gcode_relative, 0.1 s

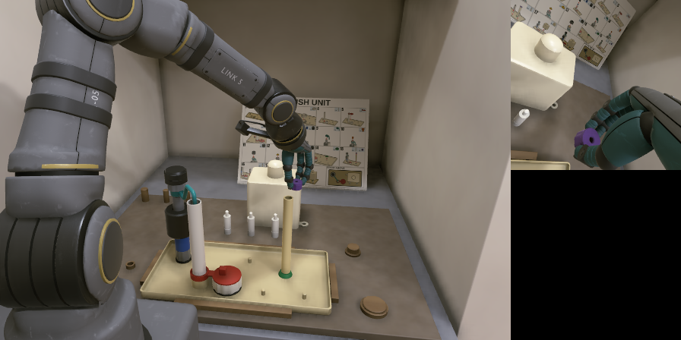R 492 -227 206, -1 1 -100, 85 -53 -2, 19, tips 13 22 105, 17 54 105, 4 54 106. Base. Camera -222 -237 541, 91 12 -40, 13 -99 0

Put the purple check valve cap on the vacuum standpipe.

G91 G1 X-15.3 Y3.2 Z5.9 A-0.1 B-0.2 C6.1 S4.7
